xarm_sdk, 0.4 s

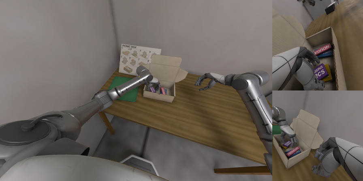R 675 -262 1002, 4 31 -95, 88 44 17, 26, tips 15 29 134, 25 71 136, 6 72 136, -11 73 131. L 711 38 839, 0 1 -100, -52 86 0, 58, tips 12 -13 134, 25 -88 135, 6 -88 136, -12 -89 131. Base. Head 17 47. Camera 132 22 1440, 65 20 -74, 29 -96 0
right.set_servo_cartesian([675.1, -261.7, 1002.3, 169.6, -14.7, 119.1])
right.set_gripper_position(213)
right.move_thumb(15.1, 29.4, 133.9)
right.move_index(24.9, 71.5, 135.5)
right.move_middle(6.3, 71.6, 135.6)
right.move_ring(-11.3, 72.6, 131.4)
left.set_servo_cartesian([711.3, 37.6, 839.2, 179.7, 0.2, -148.8])
left.set_gripper_position(478)
left.move_thumb(12.5, -13.3, 133.8)
left.move_index(25.3, -87.7, 135.4)
left.move_middle(6.5, -88.0, 135.8)
left.move_ring(-11.9, -88.5, 131.3)
base.move(0.0, 0.0, 0.0)
head.move(16.9, 47.3)

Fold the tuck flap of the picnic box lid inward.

right.set_servo_cartesian([675.2, -261.7, 1002.2, 169.6, -14.7, 119.1])
right.move_thumb(15.3, 30.1, 133.3)
right.move_index(24.9, 71.4, 135.5)
right.move_middle(6.8, 72.3, 135.0)
right.move_ring(-11.3, 72.5, 131.4)
left.set_servo_cartesian([711.3, 38.4, 865.3, 179.7, 0.2, -148.8])
left.move_thumb(12.5, -12.7, 133.8)
left.move_index(25.3, -87.9, 135.4)
left.move_middle(6.4, -88.1, 135.8)
left.move_ring(-11.8, -88.7, 131.4)
head.move(16.8, 47.3)
